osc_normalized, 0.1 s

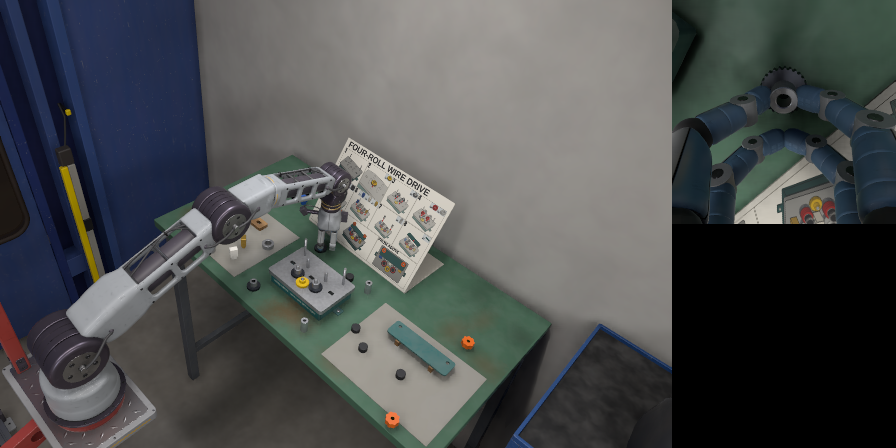R 1061 -28 21, 0 1 -100, 78 63 0, 14, tips 19 -15 147, 18 16 147, -18 6 143, -18 -6 143. Base. Camera 125 -819 1156, 59 48 -65, 69 -72 9

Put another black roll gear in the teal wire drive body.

[0.000, 0.000, 0.030, 0.000, 0.000, 0.000, 0.99, 0.000, 0.000, 0.000, 0.000, 0.000, 0.000, 0.000, 0.000, 0.000, 0.000, 0.000, 0.000, 0.000, 0.000, 0.000]
